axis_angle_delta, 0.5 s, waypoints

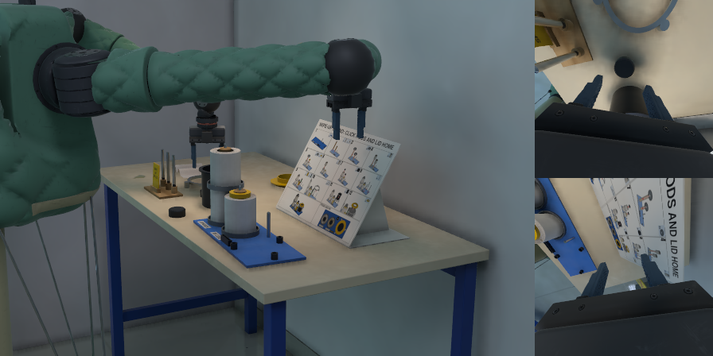R 802 -299 282, 0 0 -100, 95 -32 0, 58. L 742 268 106, -1 1 -100, 80 -60 -1, 72. Base. Camera -720 -1828 697, 61 75 -24, 78 -63 0

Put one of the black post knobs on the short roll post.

right position: 0.0 0.1 0.0
left position: 0.0 0.1 -4.5; rotation: -0.12 -0.07 0.99 2.8
base: 0.0 0.0 0.0
